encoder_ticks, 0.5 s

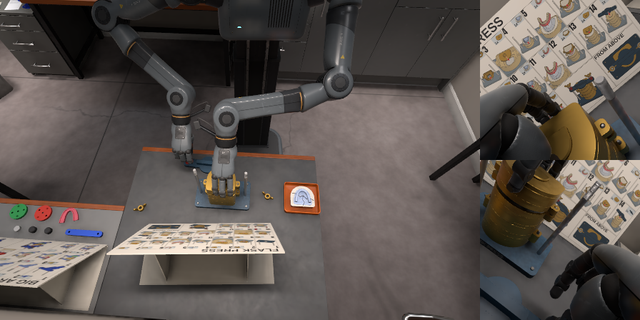R joints -3 74 -50 128 -3 -52 84, 419 -260 74, 2 0 -100, 100 -7 2, 10, tips 17 28 123, 25 65 125, 6 44 75, -13 40 66. L joints 52 11 -73 86 15 -81 82, 543 -137 134, 0 0 -100, -100 6 0, 82, tips 17 4 124, 28 -94 125, 6 -95 125, -17 -96 121. Torso joints 806. Base. Camera 931 -74 926, -50 0 -86, 0 100 0
2014,2891,1484,3503,2016,1461,3007,10,17,28,123,25,65,125,6,44,75,-13,40,66,2636,2170,1216,3024,2218,1130,2980,82,17,4,124,28,-94,125,6,-95,125,-17,-96,121,806,0,0,2048

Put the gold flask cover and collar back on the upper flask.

2013,2892,1484,3505,2015,1459,3008,10,17,28,123,25,65,125,6,44,75,-13,40,66,2631,2168,1212,3016,2212,1137,2982,67,18,-25,125,27,-77,126,6,-86,124,-18,-92,121,806,0,0,2048
